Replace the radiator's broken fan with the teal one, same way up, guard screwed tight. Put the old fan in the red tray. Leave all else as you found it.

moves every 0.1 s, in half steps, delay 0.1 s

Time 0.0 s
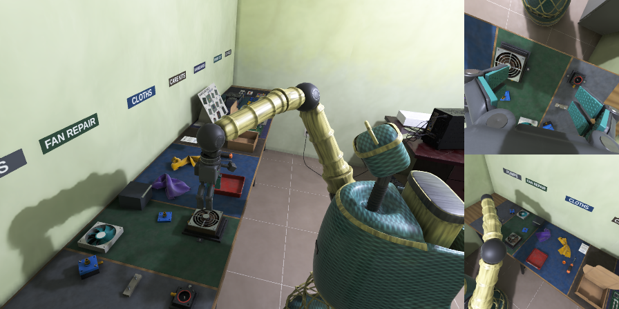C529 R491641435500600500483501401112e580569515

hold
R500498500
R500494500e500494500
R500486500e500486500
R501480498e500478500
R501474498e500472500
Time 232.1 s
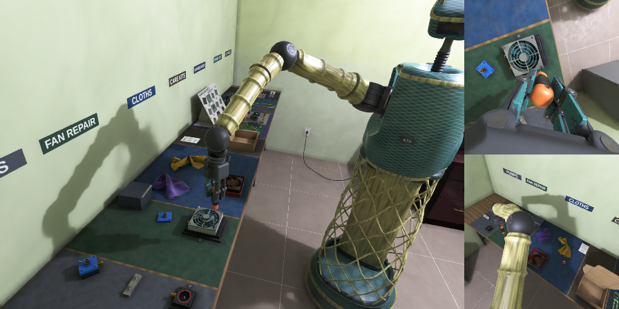C529 R496651454500600501575500434031e557535541

R504498502498390499500
R504498502498390499500
R502498501499390502500e486526529
R500498500499390502500
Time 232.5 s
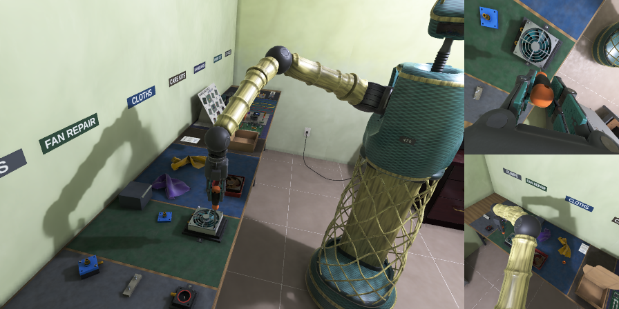C529 R496651454501600500599499510031e553541547

R501500503500392500500
R499498502500392500500
R502498501500394500500e489526517
R502498501500396500500
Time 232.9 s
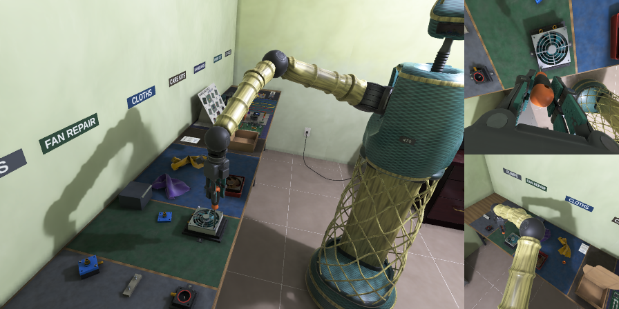C529 R496651455500600500561500579031e551546551

R499500502500396500500
R500498500500396500500
R500498500500394500500e493522514
R500498500500402500500
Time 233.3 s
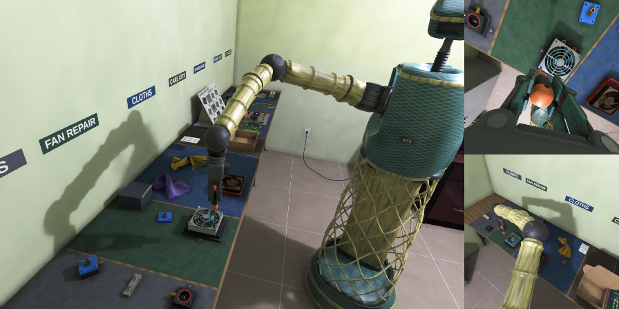C529 R496651455500600501488499599031e550550554

R500498500498440499500
R503498499498476499500
R503498499
hold
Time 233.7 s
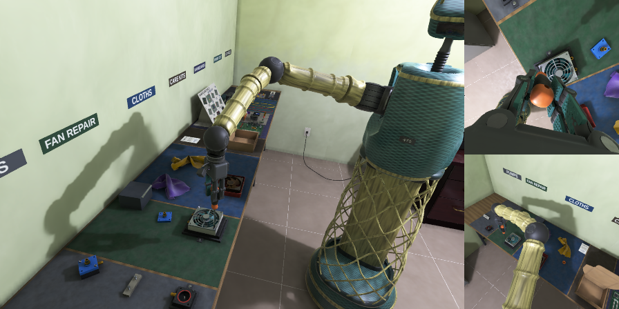C529 R495651455501600500444500583031e549553556

hold
hold
hold
R503498499
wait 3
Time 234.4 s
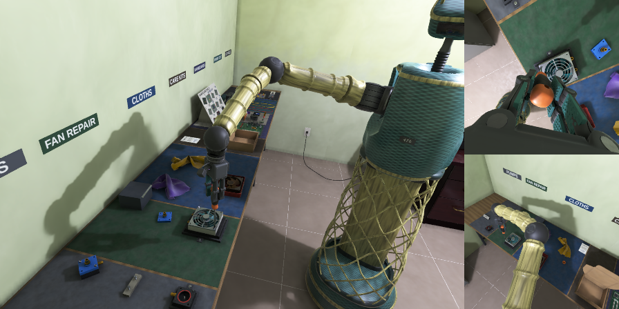C529 R495651455501600500444500583031e549553555

R502498501
hold
R502504501
R502510501
R502510501
hold
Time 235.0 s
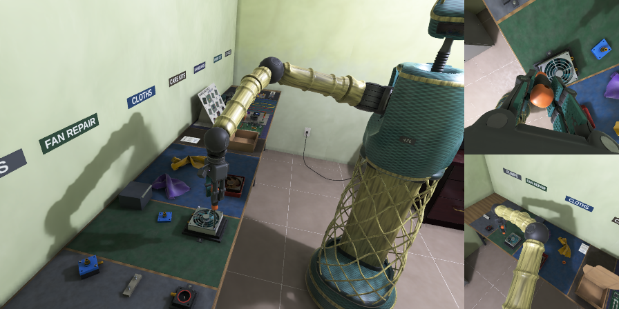C529 R495652455500600500444500583031e549553555

hold
R503504499500542500500
R503504499500586500500e503490493
R503504499500604500500
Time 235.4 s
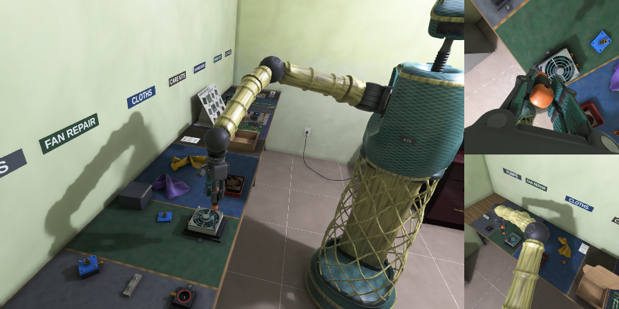C529 R496652455500600500462500593031e549552555

R503504499500606500500
R504504497501606498500e506484487
R504504497500606500500
R504504497500608500500
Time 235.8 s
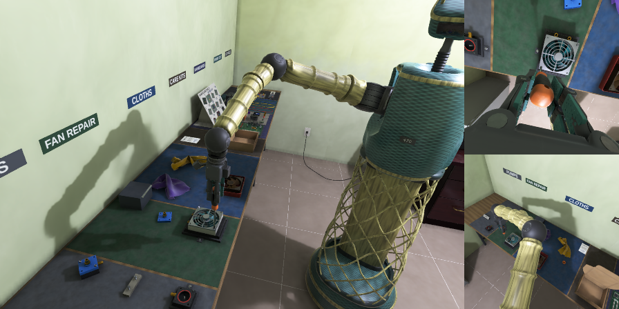C529 R496652455500600501538499593031e550549553

R502504496500610500500e508484484
R502504496500610500500
R501504498498610499500
R501504498500612500500e510480480
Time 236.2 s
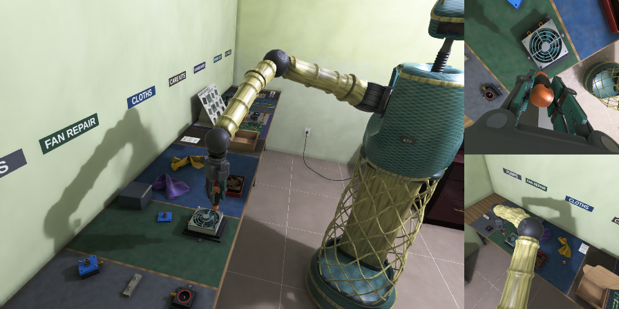C529 R496652455500600501593499537031e552544549

R501504498500610500500
R502504496500610500500
R502504496500612500500
R501504498502612501500e515478469
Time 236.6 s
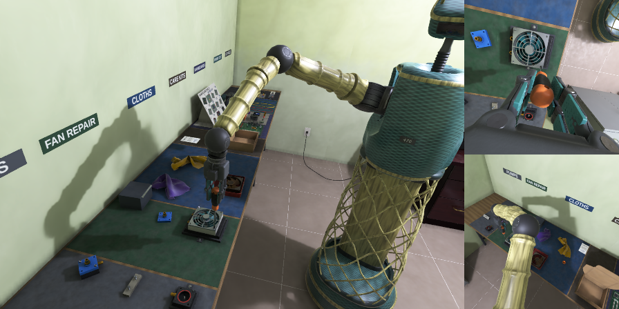C529 R496652455500600500591500458031e554539544

R499504497502614501500
R498504499501616498500
R500506500501616498500
R503506499502616501500e521478457
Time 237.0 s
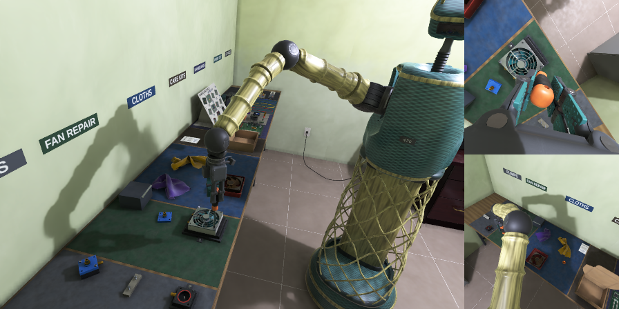C529 R495652454501600500529499404031e558534538

R503506499502616501500
R501506498501616498500
R501506498501616498500e524484454
R501506498501608498500
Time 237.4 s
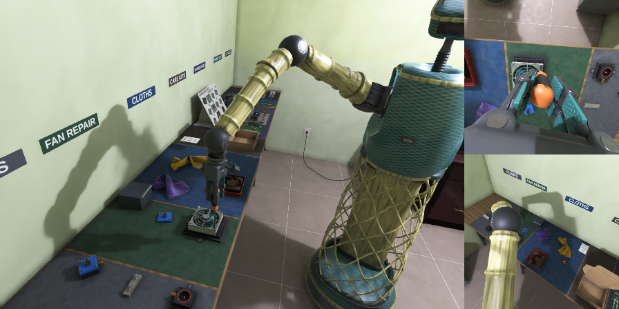C529 R495652455500600500447500415031e563528529

R502506501500568500500
R502506501500526500500
hold
hold
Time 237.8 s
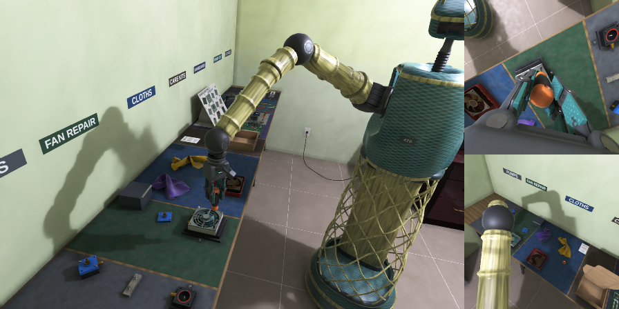C529 R495652455500600500417500444031e567526523

R502496501
R503490499500492500500
R503488499500454500500
R503492499500410500500e477514538
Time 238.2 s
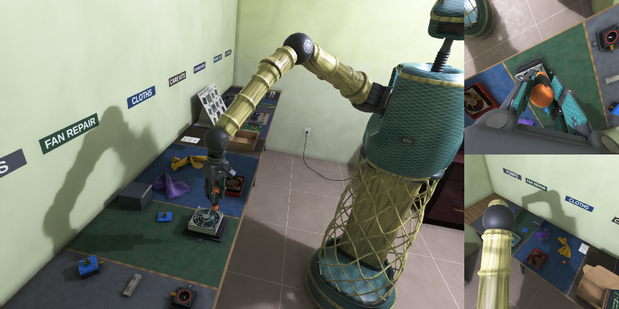C529 R495651454500600500421500439031e567525524

R503498499500390500500e470522548
R500500500500386500500
R501500498500384500500
R504498497498386499500e476528541
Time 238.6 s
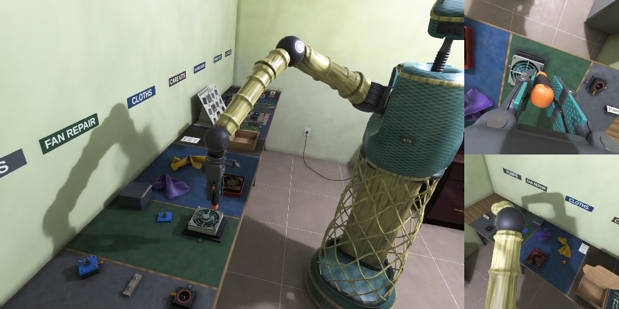C529 R495651454500600501490501400031e562529532

R505496498498386499500
R504498502500386500500
R504498502499388502500e480526532
R504500500499390502500
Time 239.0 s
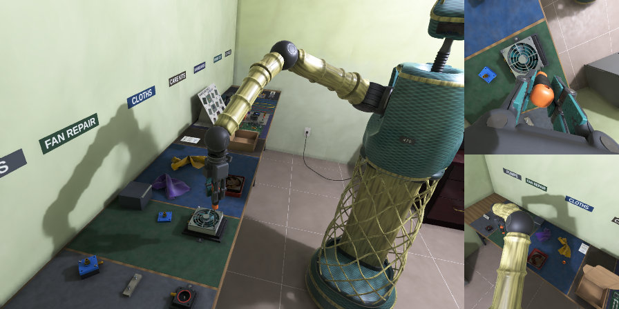C529 R496651454500600501568500427031e557534539

R504498502500390500500
R502496501500390500500e484528528
R502498501500390500500
R501500503500390500500
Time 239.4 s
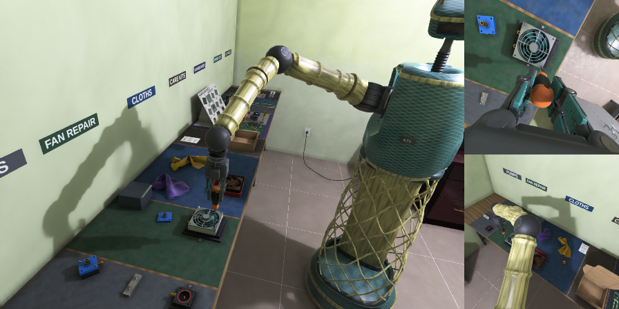C529 R496651454500600500600500500031e554540546

R502498501500390500500e489524523
R502498501500392500500
R501498503498392499500
R502498501498394499500e491522518
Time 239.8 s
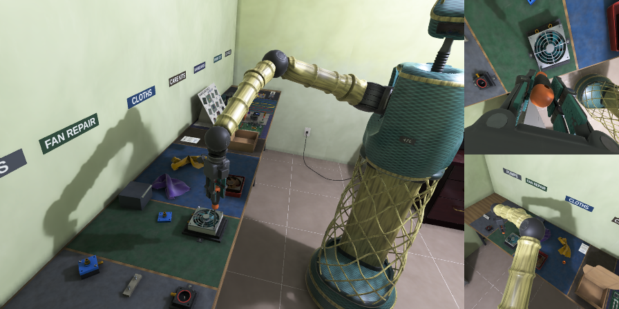C529 R496651455500600501569499572031e551545551

R500500500499396502500
R500500500499396502500e491524514
R500498500500396500500
R499498502500396500500
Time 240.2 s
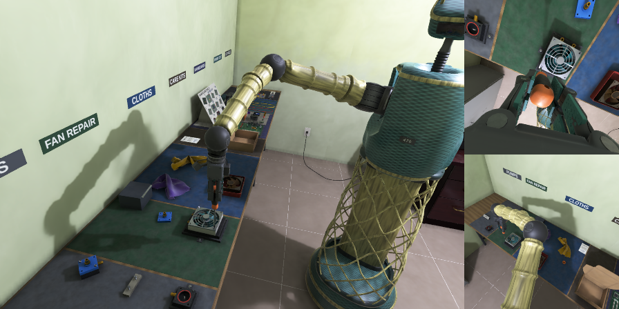C529 R496651455500600500498500600031e550549554

R500496500500402500500
R502498501500438500500e497512507
R503498499500478500500
R503500499500496500500
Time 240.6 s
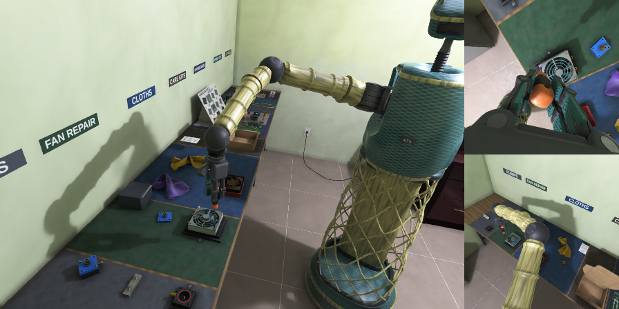C529 R496651455500600500445500584031e549552556

hold
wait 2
R500498500
R501504498
R501512498500506500500
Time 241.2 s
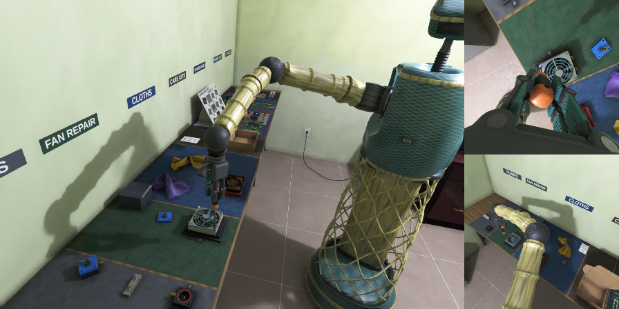C529 R495651455501600500445500583031e549553556

R503510499500542500500
R504504500500582500500e503490495
R504504500500602500500
R504504497500606500500
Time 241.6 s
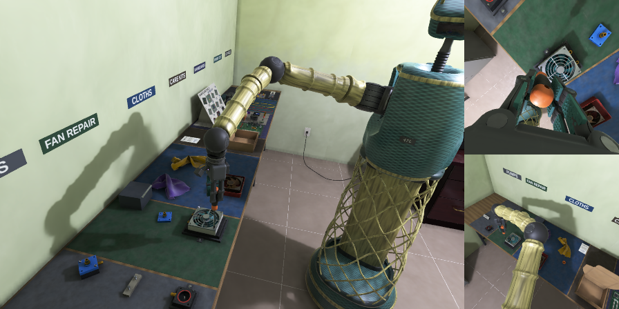C529 R495652455500600500472500596031e549552555

R504504497500606500500e506484487
R504504497500606500500
R504504497500606500500
R502504496500610500500e507484486
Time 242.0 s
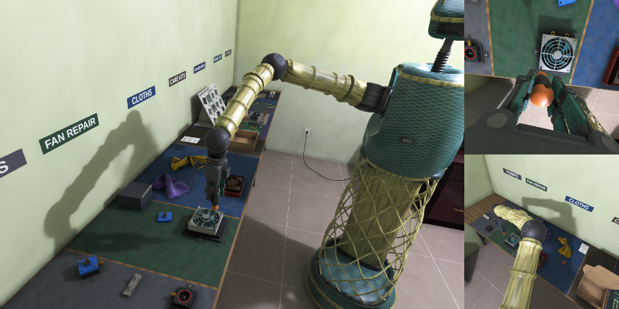C529 R496652455500600501547499588031e550548552

R502504496498610499500
R502504496497612501500
R502504496499612502500
R500504496499612502500e510478478
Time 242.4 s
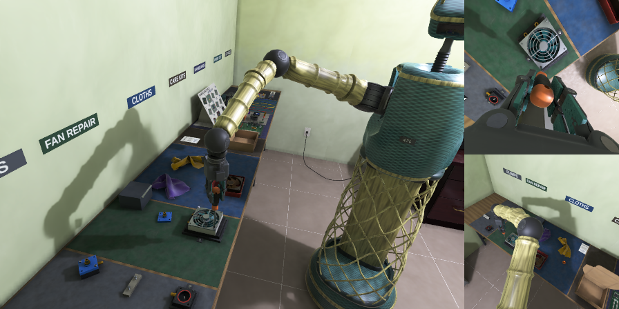C529 R496652455501600501596499527031e552543548

R500504496500610500500
R499504497500610500500
R500504500499610502500e514476476
R501504498500612500500
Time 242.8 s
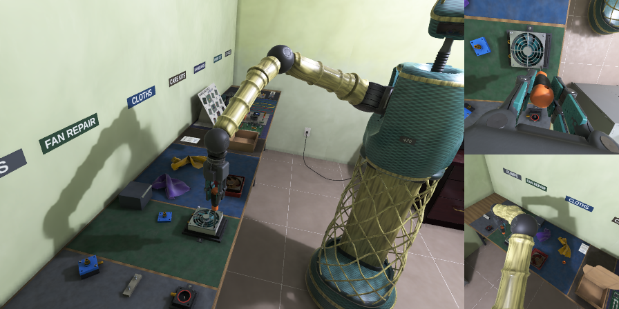C529 R496652454501600500585500448031e555538542

R501506498500616500500
R501506498502616501500e521476461
R501506498501616498500
R501506498501616498500
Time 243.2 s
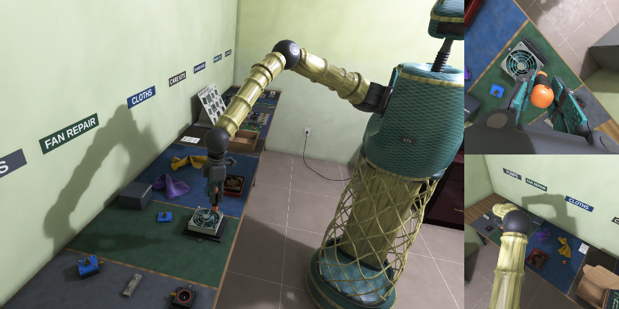C529 R495652454500600500518500402031e559533536

R503506499500616500500
R503506499500616500500e524480459
R503506499500608500500
R500506500498570499500
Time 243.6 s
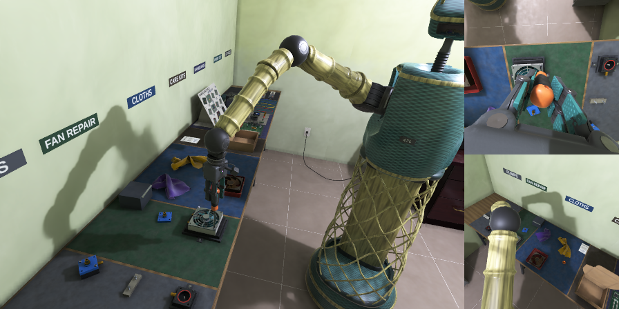C529 R495652454500600500438500422031e564528527

hold
hold
R501506498500500500500
hold
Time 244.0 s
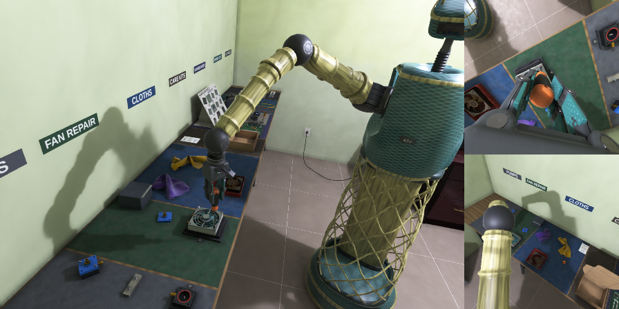C529 R495652455500600500417500444031e566527523

hold
R502498501
R502490501498492499500
R503488499498452499500
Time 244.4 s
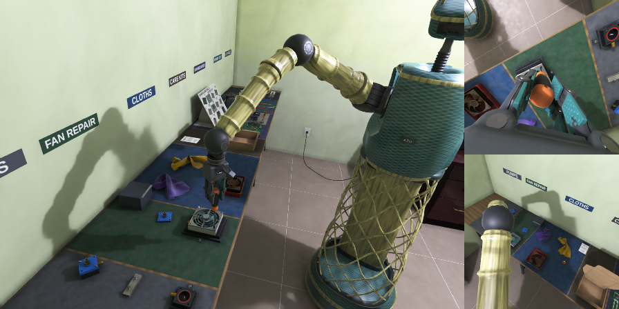C529 R495652454500600501417500444031e567526523

R503494499500410500500e476514540
R504498497500390500500
R501500498500386500500
R501498498498384499500e476524541
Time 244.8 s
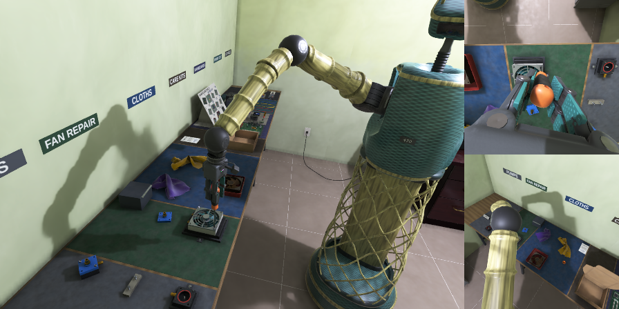C529 R495651454500600501458501409031e563529530

R504498500498384499500e474528545
R504496500499386502500
R504498500499386502500e480526537
R504498500500388500500
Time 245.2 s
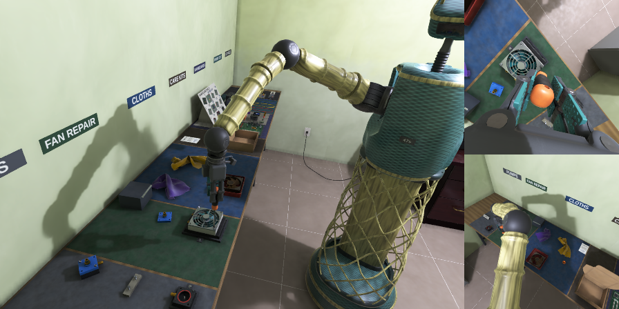C529 R496651454500600500541500409031e558533538

R504500502500390500500
R502498501500390500500e484526528
R502498501500390500500
R504498502500390500500
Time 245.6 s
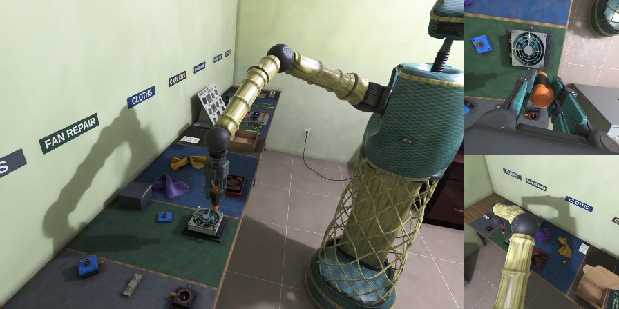C529 R496651454500600500595500469031e554539545

R504498502500390500500e488524525
R502498501500392500500
R501500503498392499500
R501498503498392499500e490524522
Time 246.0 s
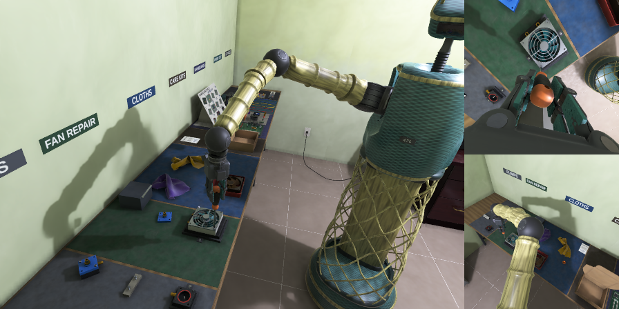C529 R496651454500600501588499548031e552544549

R502498501499394502500
R499498502499394502500
R500498500500396500500e494520513
R500498500500396500500
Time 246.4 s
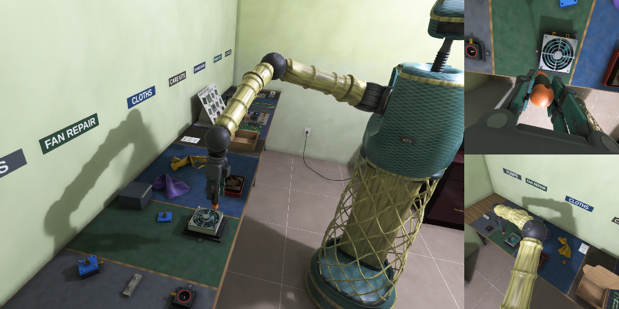C529 R496651455500600500527500596031e550548553

R500500500500396500500e494522513
R500498500500402500500
R502498501500438500500
hold
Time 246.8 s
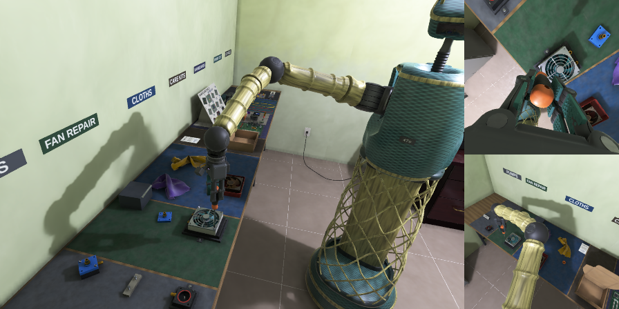C529 R495651455500600500453500588031e549553555

R503498499500496500500
hold
hold
R500498500
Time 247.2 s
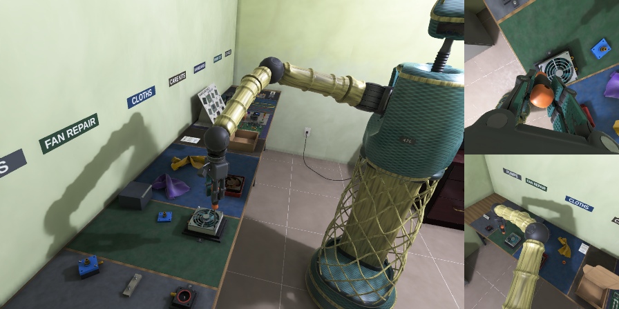C529 R496651455501600500444500583031e549553556

R500498500
R500506500
R503512499499508502500
R503508499500544500500
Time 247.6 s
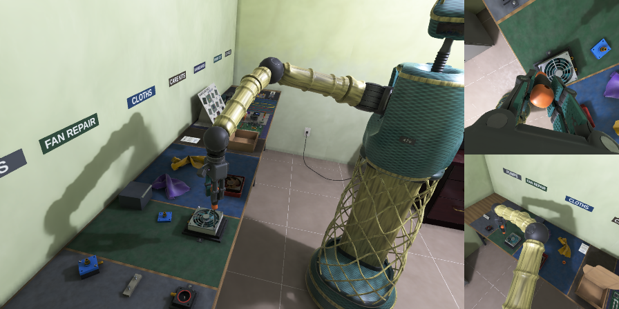C529 R495652455501600500444500583031e548553555

R503504499500582500500e503492495
R503504499500600500500
R504504497500604500500
R504504497500606500500e505484489
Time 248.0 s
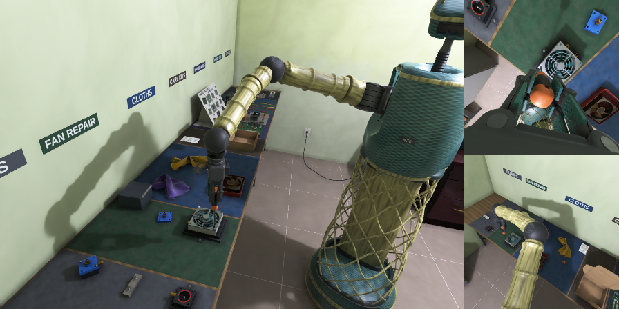C529 R495652455500600500491500600031e549552554

R504504495500606500500
R502504496499606502500
R502504496499608502500e507482486
R502504496499610502500
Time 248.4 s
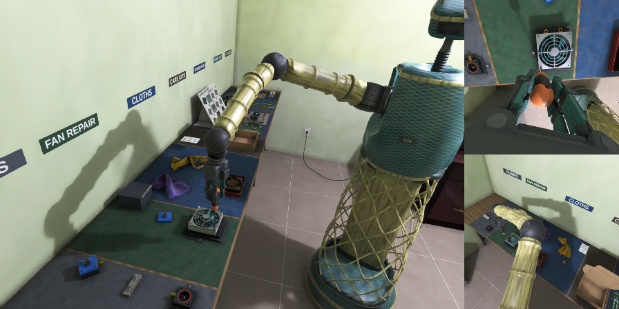C529 R496652455501600501564499577031e551547550

R500504496499610502500
R500504496499610502500e511478483
R500504496499610502500
R499504497499610502500
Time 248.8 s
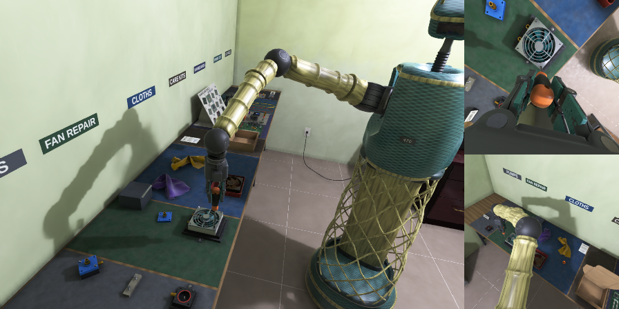C529 R496652454501600501600499507031e553543546

R499504497499612502500e513476477
R499504497501612503500
R499504497501614503500
R498504499501614503500e517474468
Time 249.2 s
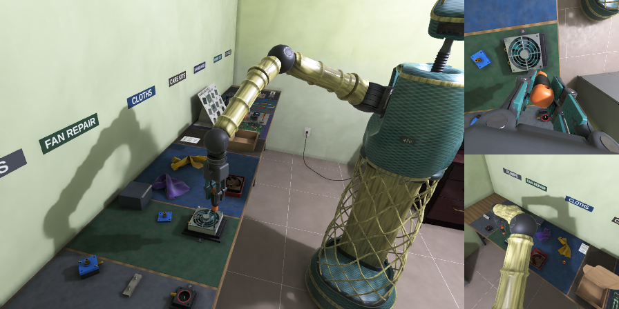C529 R496652454501600500573499432031e556538541

R498504499501616503500
R498504499500616500500
R500504500500616500500e522476459
R500504500502616501500
